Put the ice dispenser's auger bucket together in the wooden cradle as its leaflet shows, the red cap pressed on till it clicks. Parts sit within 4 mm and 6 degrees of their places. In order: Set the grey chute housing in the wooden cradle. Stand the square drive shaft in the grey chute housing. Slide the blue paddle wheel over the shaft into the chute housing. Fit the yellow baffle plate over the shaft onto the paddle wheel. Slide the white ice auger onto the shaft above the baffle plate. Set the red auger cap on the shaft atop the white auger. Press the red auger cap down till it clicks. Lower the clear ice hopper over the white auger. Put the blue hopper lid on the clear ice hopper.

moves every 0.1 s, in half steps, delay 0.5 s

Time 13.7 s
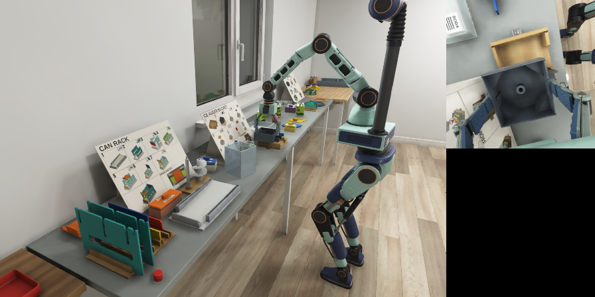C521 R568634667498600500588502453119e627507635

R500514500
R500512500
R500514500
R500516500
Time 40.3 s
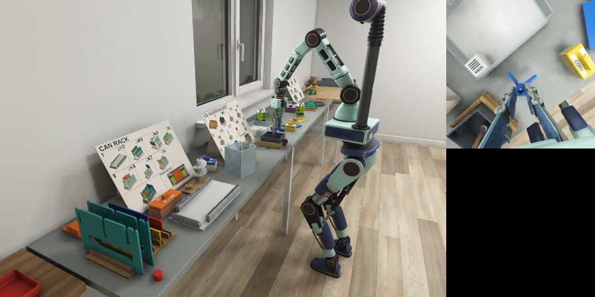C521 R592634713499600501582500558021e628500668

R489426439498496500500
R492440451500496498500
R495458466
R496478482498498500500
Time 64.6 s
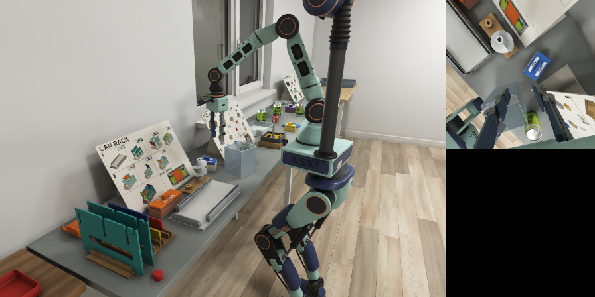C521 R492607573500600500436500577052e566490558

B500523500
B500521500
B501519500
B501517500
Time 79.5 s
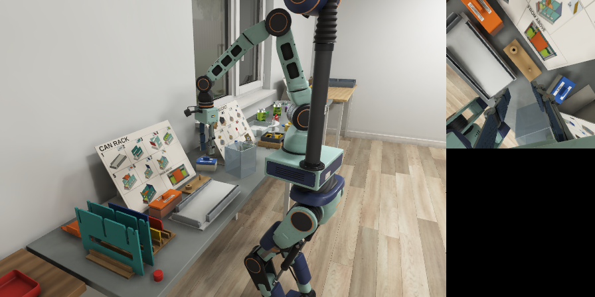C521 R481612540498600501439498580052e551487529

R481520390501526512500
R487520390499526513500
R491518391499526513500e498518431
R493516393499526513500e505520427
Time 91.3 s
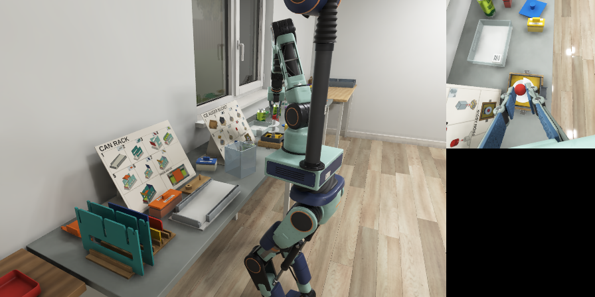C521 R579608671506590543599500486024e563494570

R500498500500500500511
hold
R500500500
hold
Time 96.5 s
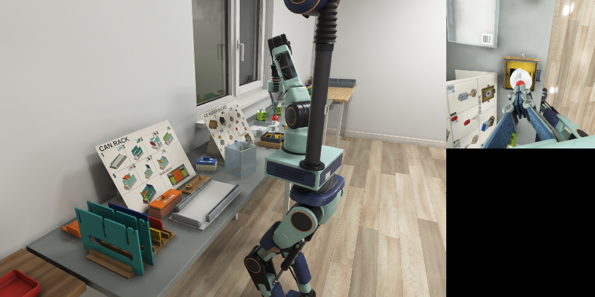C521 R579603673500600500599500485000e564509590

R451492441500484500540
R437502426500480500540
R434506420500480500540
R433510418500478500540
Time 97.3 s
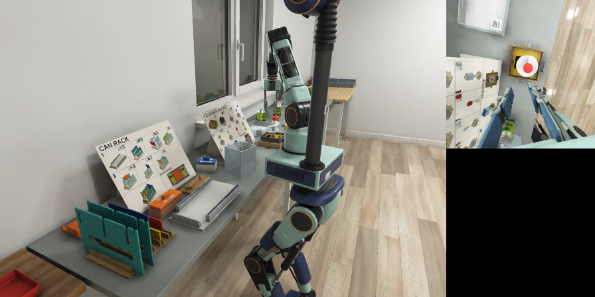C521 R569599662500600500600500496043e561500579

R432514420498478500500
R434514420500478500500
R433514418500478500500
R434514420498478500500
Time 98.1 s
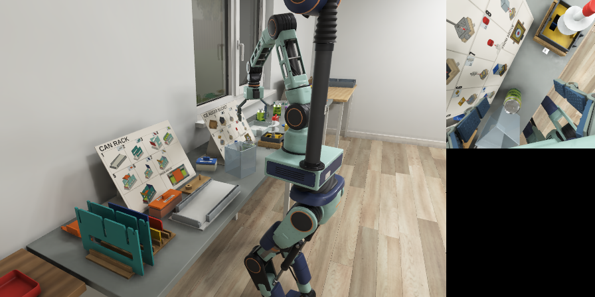C521 R538605625500600501595500530138e561488553

R434514420500478500500
R434514422500480502500
R433514418498480502500
R436514422498478500500
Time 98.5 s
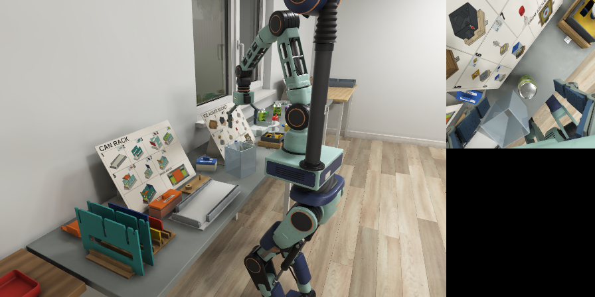C521 R525608610500600500590500543138e561487548

R439512427498480500500
R453510445498486500500
R469506462498490502500
R486504481498494502500
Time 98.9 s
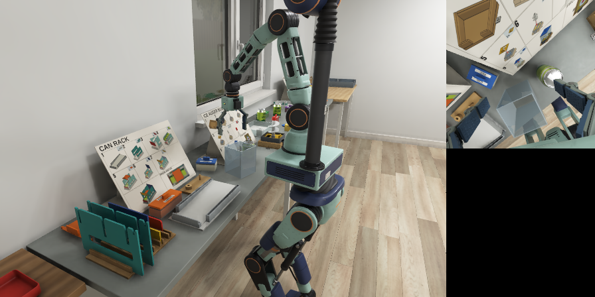C521 R511611593500600501582499557138e559486543

hold
R500500500
hold
B499500500
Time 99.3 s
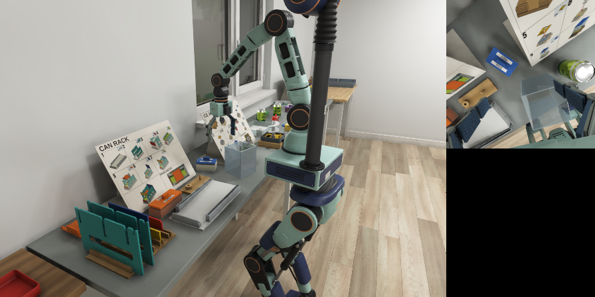C521 R497614577501600500573499568138e554487541

B493495500
B481487500
B469479500
B462475500
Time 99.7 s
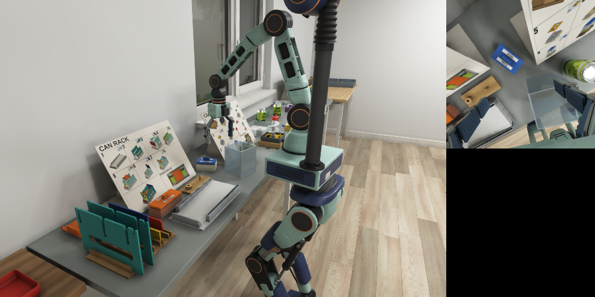C521 R496614576500600500572500570138e554487541

B462474499
B469479499
B481487500
hold
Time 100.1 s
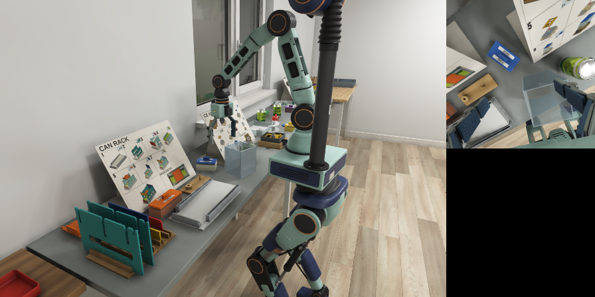C521 R505614575500600500572500570138e562487540

hold
hold
hold
hold
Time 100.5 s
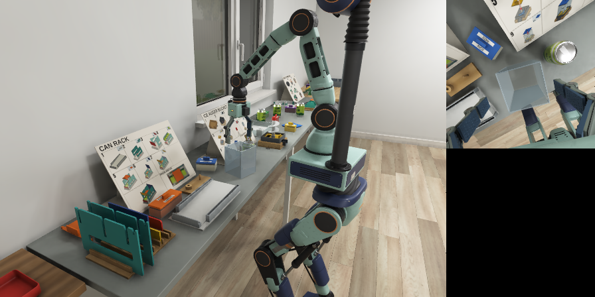C521 R521614574499600500572501570138e579487539

hold
R502520502
R505542505
R505556503
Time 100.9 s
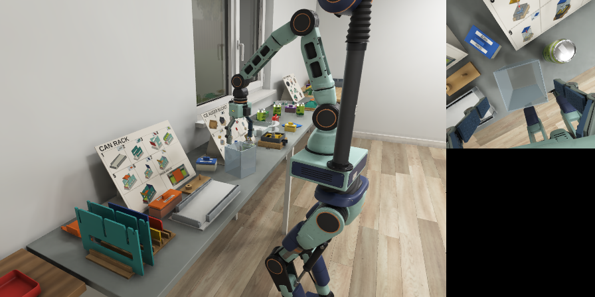C521 R521614574500600500572500570138e578487539

R502556502
R500546500
R500532500
R500516500
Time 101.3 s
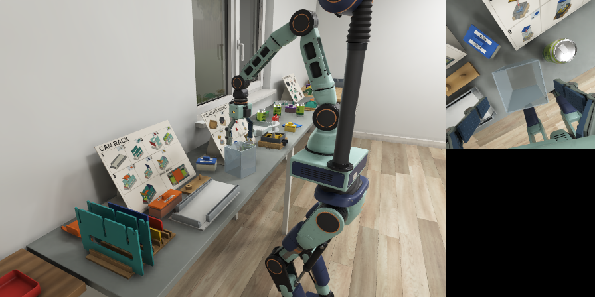C521 R521617574500600500572500570138e577488539

hold
hold
R500500500500500500462
hold
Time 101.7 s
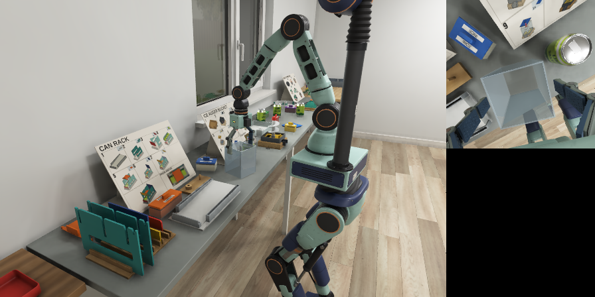C521 R522628574500600499572500570138e570491543

hold
hold
hold
hold
hold
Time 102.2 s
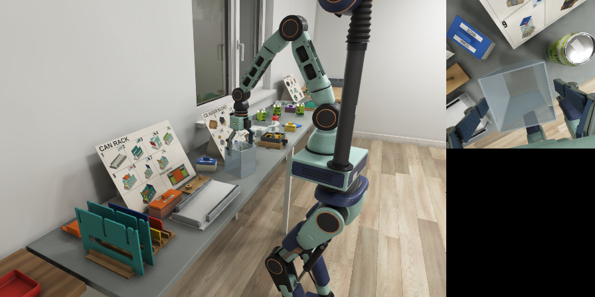C521 R522629574500600500572500570137e569492544

hold
R500474500
R500444500
R500412500502498500500
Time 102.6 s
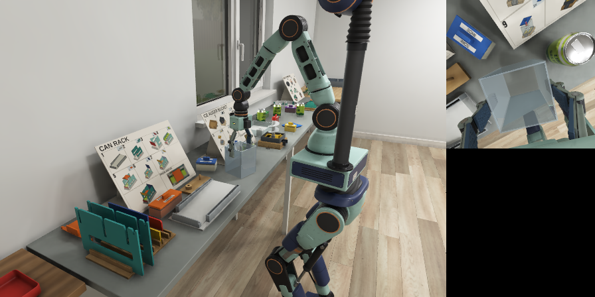C521 R521629574500600500572500570110e569492544

R500398500502496500500
R498388502502494500500
R503390505500494500500
R513400524502494502500
R526414546502492502500
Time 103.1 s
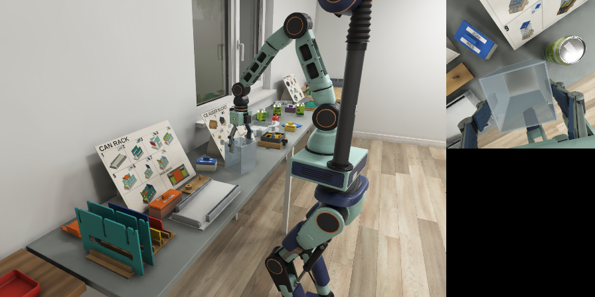C521 R522621574500600500572500570110e573490542

R539436569502492500500
R549462586502494500500
R553480595502494500500
R555486595502494500500
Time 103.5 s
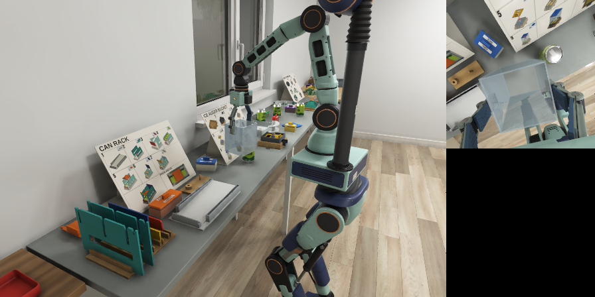C521 R522598575499600501569500573110e586485535

R555488597504494499500
R555488595504494499500
R555488595504494501500
R555488595504494501500
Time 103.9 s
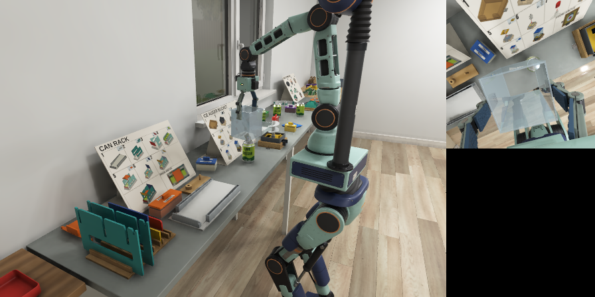C521 R531586591499600502565499576110e593484535

R557486596504494499500
R555488595504494499500
R555488595504492499500
R557488594504492499500
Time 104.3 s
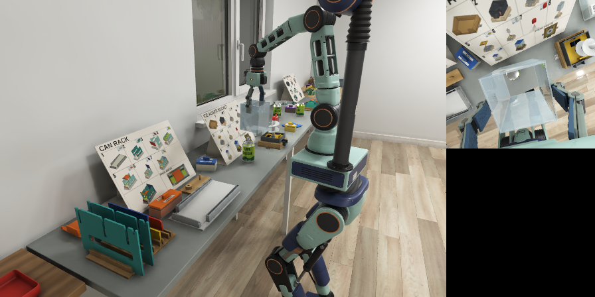C521 R544583611499600503561498579110e592484539

R555488595504494501500
R555488595504494501500
R557486596504494499500
R555490595504494499500
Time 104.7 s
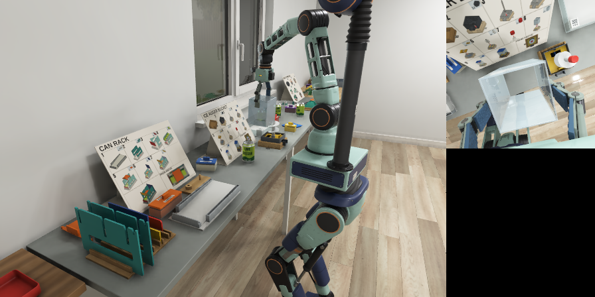C521 R558580634498600505556497583110e587488551

R552504589506494499500
R548524582504494501500
R529562549
R510594516502500500500
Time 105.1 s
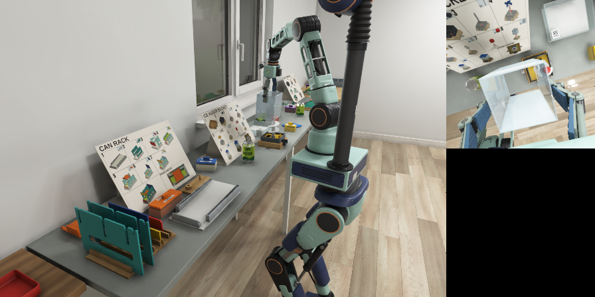C521 R569578652497600506552496585110e586492561

R497606497e482514512
R497600495
R500580498
R500554498
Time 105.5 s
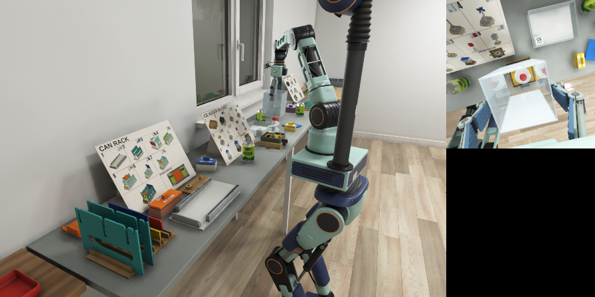C521 R580581671497600508548495588110e586500576

R500526498
hold
hold
hold
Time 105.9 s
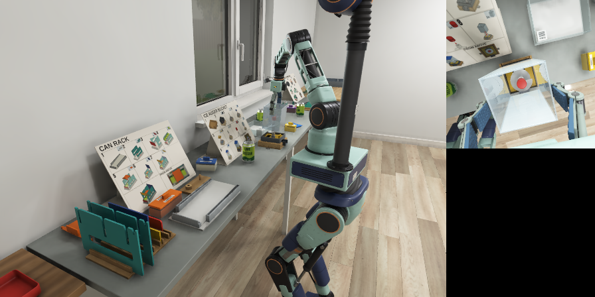C521 R580603671497600508548494588110e584504581

hold
hold
R498498498
hold
hold
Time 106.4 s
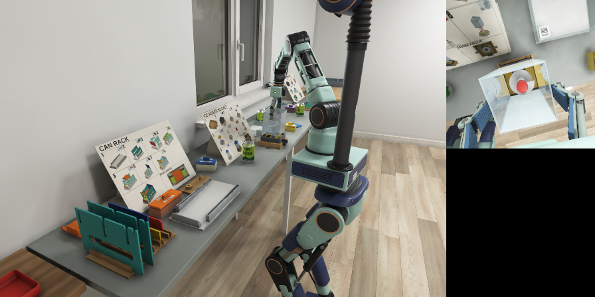C521 R580608671497600509548494587110e583506583

hold
R501500504500500502500
R503502505500502502500
R503508503
R500512502
R500514500
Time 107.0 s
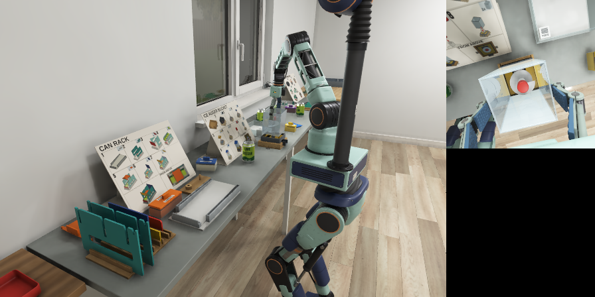C521 R580608671497600509548494587110e583506583

R502512500
R501508496
R503502493
R501500494
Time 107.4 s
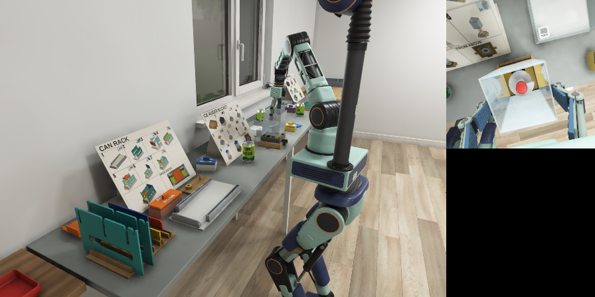C521 R580610672497600509549494587110e583507584

R502502498
R500508502498500500500
R499512504496500499500
R496512509491500498500
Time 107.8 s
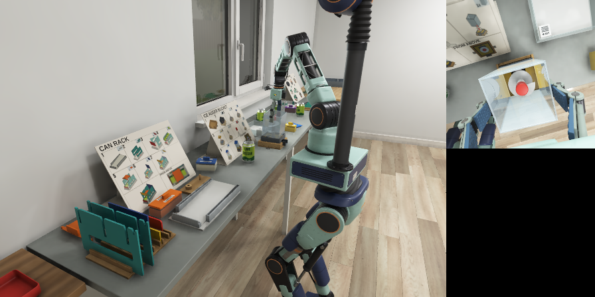C521 R580612671497600509549494587110e583507585

R496512511489500496500
R496512511491500498500
R497512507494500499500
hold
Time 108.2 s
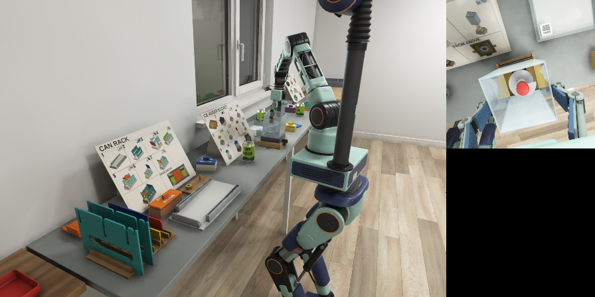C521 R580613671496600508549495587110e583507585

R500506500500500500500
hold
hold
R502506500500500502528
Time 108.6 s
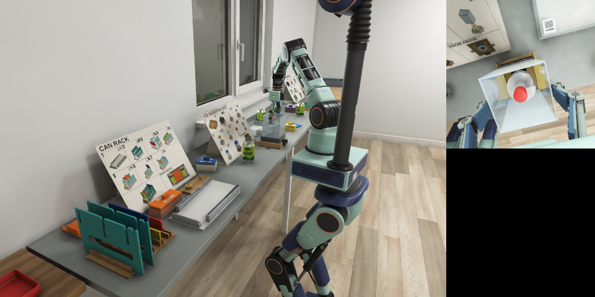C521 R579616673499600500549500587110e582513591

hold
R500502500
hold
hold
hold
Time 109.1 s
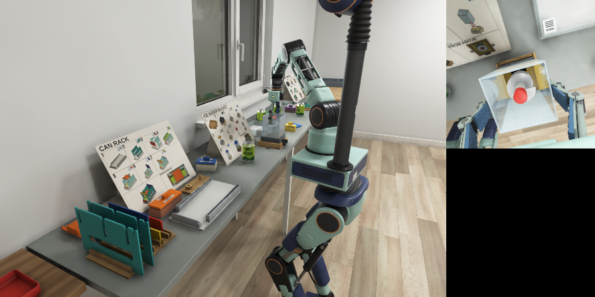C521 R579616673499600500549500587110e582515592

hold
hold
R500490500
R500474500
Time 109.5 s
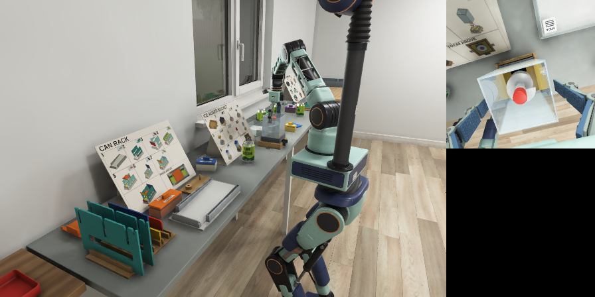C521 R579617673499600500549501587138e582515592

R500454502
R500440502
R507434515500506498500
R520442535500514498500
R524458546500518498500
R521476541500516500500
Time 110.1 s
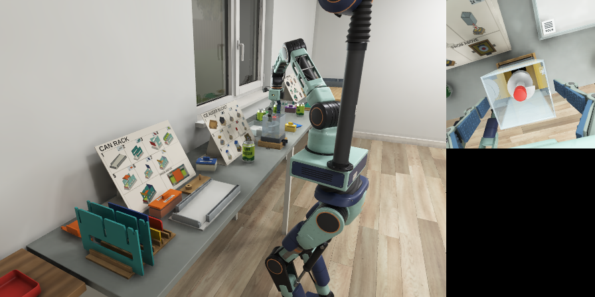C521 R579613673499600500549501587138e582514591

R514486526500510500500
R506496511
hold
hold
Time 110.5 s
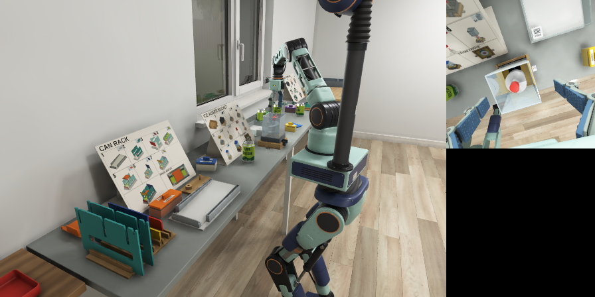C521 R582600678500600500554500584138e584513591

hold
hold
B501497500
B502493500
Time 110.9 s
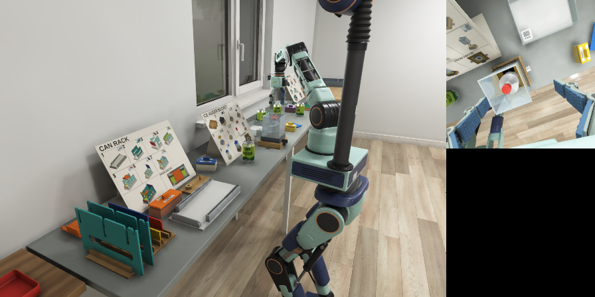C521 R584597683500600500559500580138e586518595

B502489500
B503485500
B503482500
B504479500
B505476499
B505473499
